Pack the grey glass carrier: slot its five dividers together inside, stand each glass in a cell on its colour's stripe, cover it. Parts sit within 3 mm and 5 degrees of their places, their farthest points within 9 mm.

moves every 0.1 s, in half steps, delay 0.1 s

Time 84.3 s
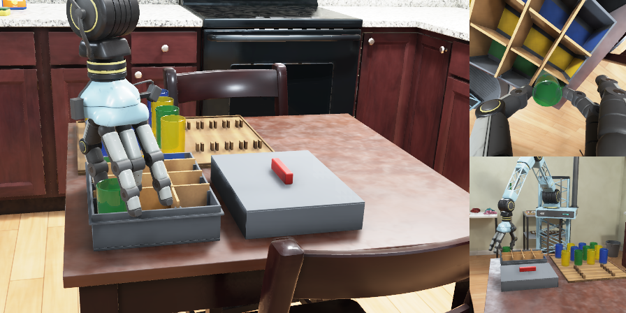C520 R454602484503600498570497428053t500460676i530598676m500536678r470599675e388443522

R500484500t500497500m500503500
R499466502t500493500i500509495m500508500r500508495
R497446508t500493500i500515491r500515491
R493440517t500495500i500519487r500516490
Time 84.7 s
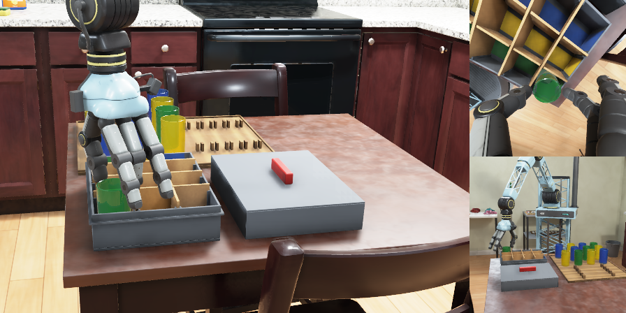C520 R454598484503600498570497428062t500456676i530602673m500541678r470603673e387441522

R487448544t500498500i500517488r500514490
R480466573i500512491r500508493
R474484598i500507494r500505496
R471494605r500508493
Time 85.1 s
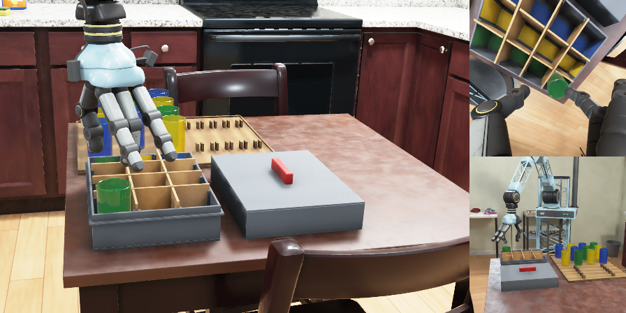C520 R451588494503600498570496428068t500453676i530623659m500544678r470617663e381433529

R469498609i500502498
R469500612i500505496r500504496
R469500612
R469500612i500502498r500501499
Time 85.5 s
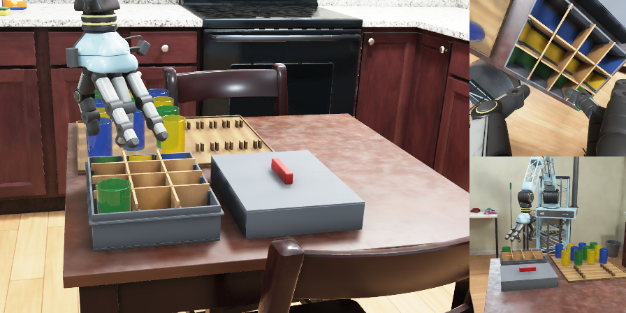C520 R445588517503600498570496428068t500453676i530624658m500544678r470623659e377427541

R470500610r500505496
R470500610r500505496
R469500609r500502498
R469500609500498500500
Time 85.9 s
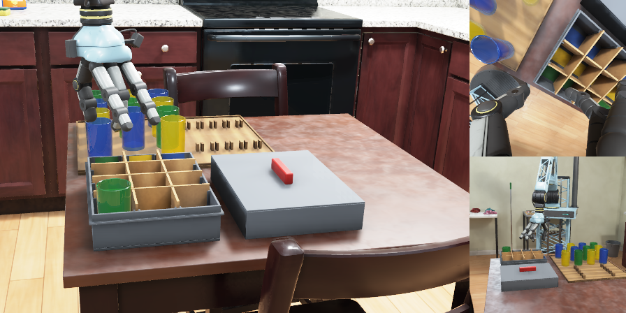C520 R439588539503600498570496428068t500453676i530624657m500544678r470625656e373423554

R468500610
R470502610r500502498
R472508604r500503497
R474518590
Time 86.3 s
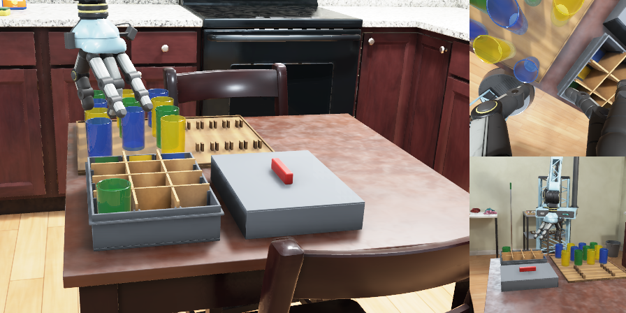C520 R432588561503600497570496429068t500453676i530624657m500544678r470622659e369420566

R484528561
R491532532
R498522511
hold
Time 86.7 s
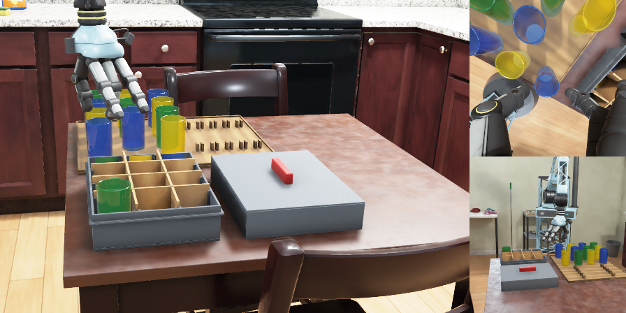C520 R429594572503600497570496429068t500453676i530624657m500544678r470622659e370422575

R500500500
hold
hold
R501514498t500503500m500497500r500503497
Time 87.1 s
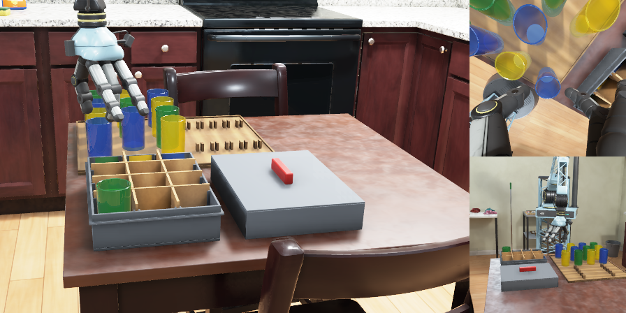C520 R429594572503600497570496429068t500453676i530624657m500544678r470622659e371423575

R499528497t500505500m500495500
R499534497
R498528499t500505500m500495500r500503497
R500514500500500500500t500505500m500495500
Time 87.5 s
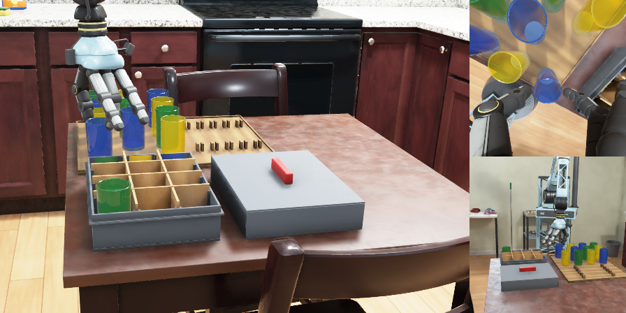C520 R429599572503600497570496429060t500457676i530624657m500540678r470621660e374426575

Rt500505500m500495500
Rt500505500m500495500
Rt500502500
Rt500507498i500495504m500489497r500501499
R500498500t500512497i500493506m500481495r500497502
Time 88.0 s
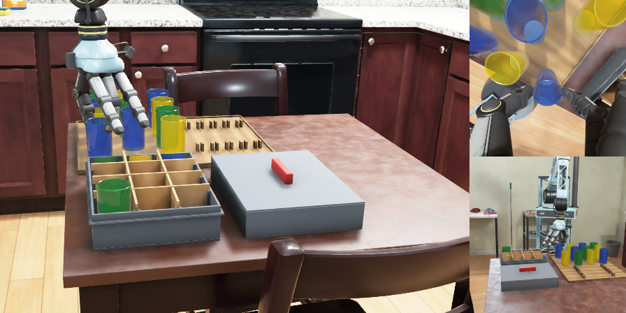C520 R429600572503600497570496429052t500461676i530624657m500536678r470621661e376427575

R500482500t500514496i500492506m500479494r500494505
R500460500t500514497i500492506m500479495r500493505
R498428499t500514497i500492506m500479494r500495503
R499406497i500492505r500496503
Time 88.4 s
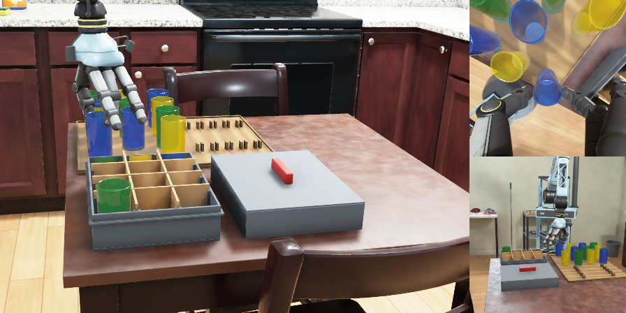C520 R429595572503600498570496429050t500462675i530614665m500535678r470612668e373425575

R504398493i500492505r500493504
R510408485i500492505
R528428461i500492505r500497502
R545448436i500492505r500495502
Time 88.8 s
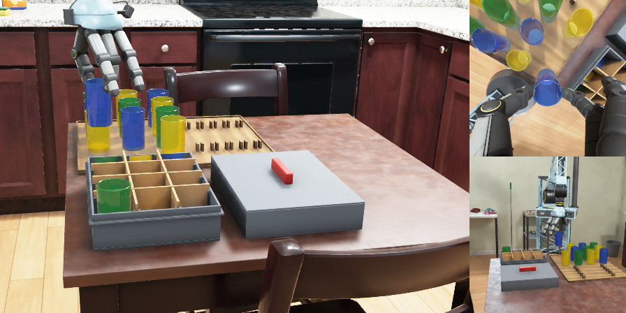C520 R430576570503600498570496429050t500462675i530605671m500535678r470604672e359415572

R562470414
R567486405
R570496402r500495502
R571500403r500495502
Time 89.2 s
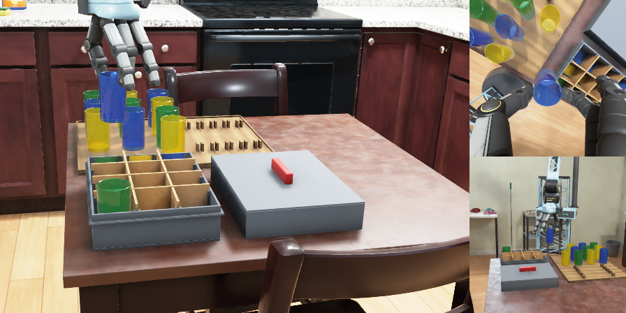C520 R443571553503600498570497429050t500462675i530598675m500535678r470600674e361415565

R570500402
R570500402
R570498402
R570498402
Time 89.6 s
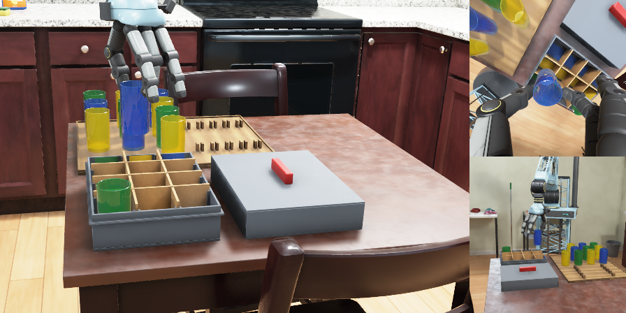C520 R457571533502600498570497429050t500462675i530598676m500535678r470595676e372422556

R570500402
R570500402
R570500402
R568500404
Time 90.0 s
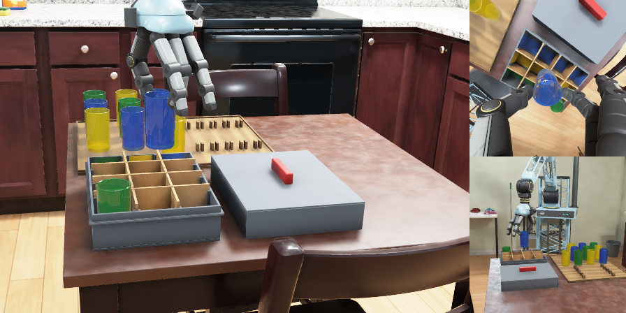C520 R472571514502600498570497429050t500462675i530598676m500535678r470595676e382430547

R566506407
R561512416
R545520436
R528522461
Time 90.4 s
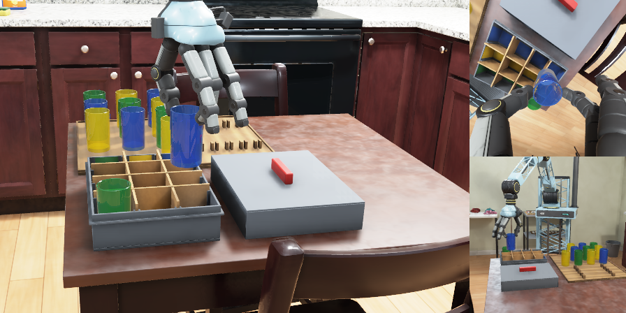C520 R485573496502600498570497429050t500462675i530598676m500535678r470595676e391441537

R511516483
hold
R499498502
hold
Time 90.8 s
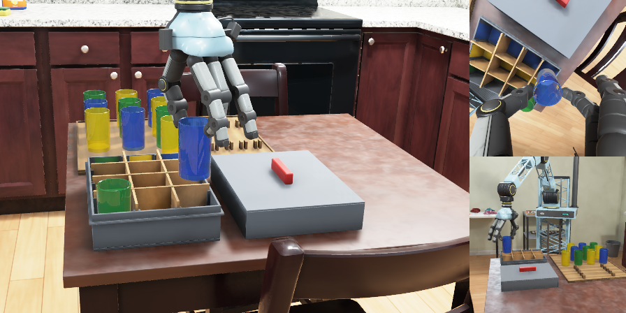C520 R487576492502600498570497429050t500462675i530598676m500535678r470595676e395446533

hold
R500514500
R499530497
R499554497
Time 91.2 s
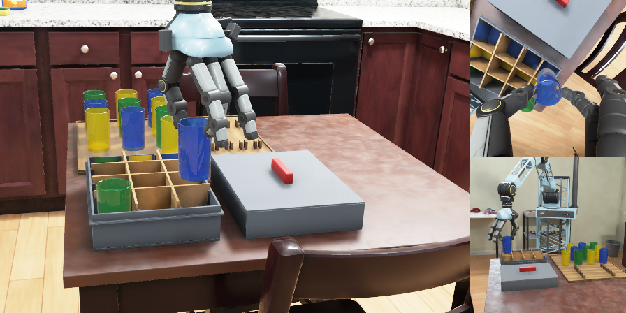C520 R487577492503600498570497429050t500462675i530598676m500535678r470595676e395446533

R501568498501500498500
R500576500
R500576500
R499564502
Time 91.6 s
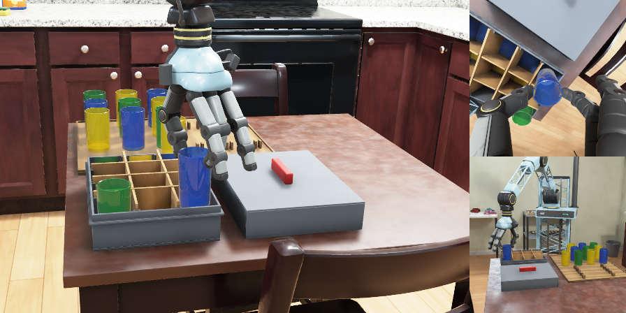C520 R487591492503600498570497429050t500462675i530598676m500535678r470595676e399452532

R499550502
R500532500
R500522500
R500510500
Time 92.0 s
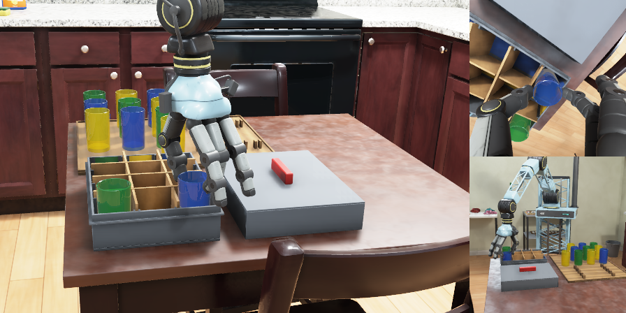C520 R487601492503600498570497429050t500462675i530598676m500535678r470595676e402458530

hold
hold
hold
Rt500510498m500484496
Rt500503499m500494499
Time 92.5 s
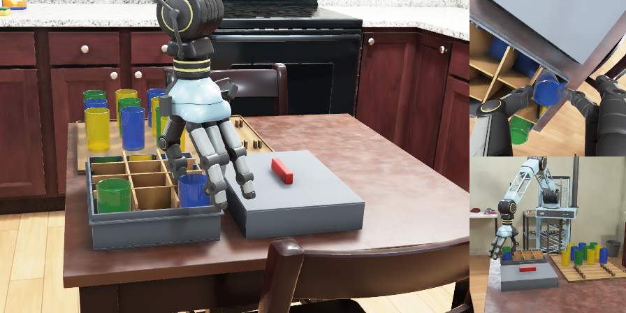C520 R487602492503600498570496429050t500462675i530598676m500535678r470595676e403459530

R500500500t500499500m500501500
hold
Rm500501500
R500498500t500499500
R500484500t500497500m500502500
R499466502t500492500i500509495m500507500r500510495
R498446506i500515491m500508500r500516491
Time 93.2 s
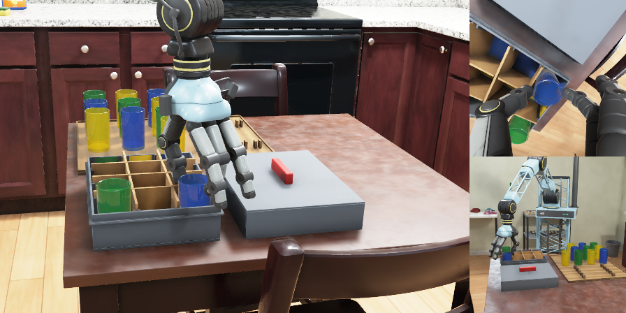C520 R487601492503600498570496429055t500460676i530598676m500538678r470595676e402458530

R496440517t500495500i500519487m500505500r500517490
R491450547t500498500i500516488r500515490
R485464577499498502500i500512491r500511492
R481482600499496502500i500507494r500509493
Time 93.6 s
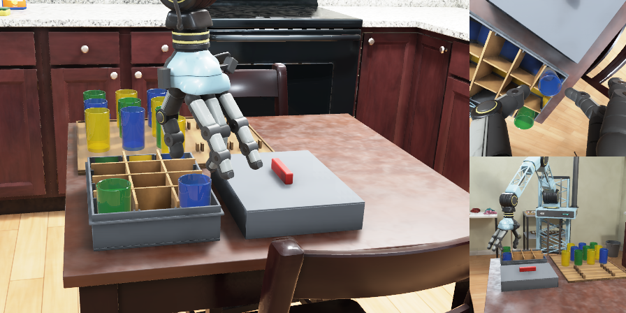C520 R486590496504600498570496429068t500453676i530617663m500544678r470613665e398451534

R479494608499494502500i500504497r500507495
R478500610500494500500
R478498613500494500500i500501499r500502498
R478498613
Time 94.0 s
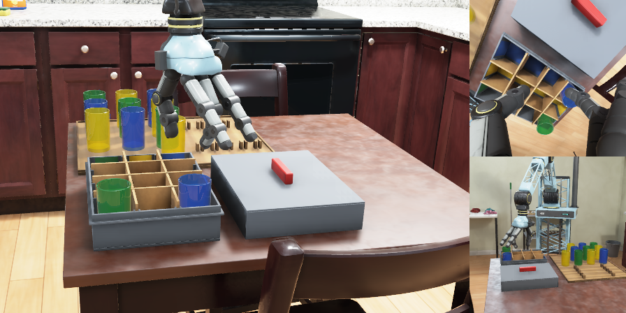C520 R482588517504600498573496431068t500453676i530625657m500544678r470624657e395444546

R478500613501496503500
R478500613501494503500r500501499
R478502613500494500500
R479500611500494500500
